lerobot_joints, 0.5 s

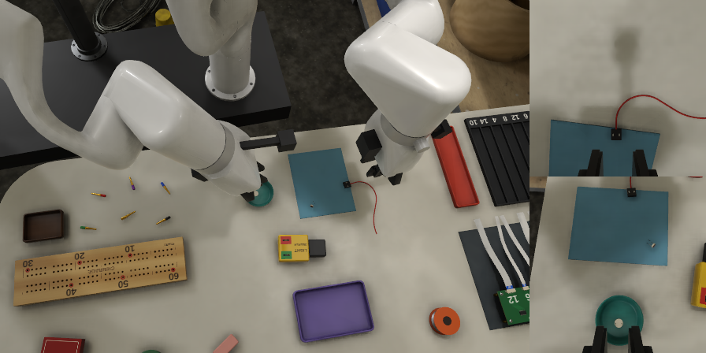R joints 62 35 -5 76 22 49 -43, 403 304 121, 0 44 -90, 100 0 0, 15. L joints -42 -11 13 129 3 62 64, 423 526 113, 0 0 -100, 100 8 0, 21. Camera 658 223 814, -33 13 -93, 23 97 6
{"right_j1.pos": 61.8, "right_j2.pos": 34.9, "right_j3.pos": -5.0, "right_j4.pos": 76.0, "right_j5.pos": 22.2, "right_j6.pos": 48.7, "right_j7.pos": -43.4, "right_grip.pos": 17, "left_j1.pos": -42.1, "left_j2.pos": -10.7, "left_j3.pos": 13.0, "left_j4.pos": 128.8, "left_j5.pos": 2.8, "left_j6.pos": 61.7, "left_j7.pos": 63.7, "left_grip.pos": 23}

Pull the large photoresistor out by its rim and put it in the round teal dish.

{"done": true}
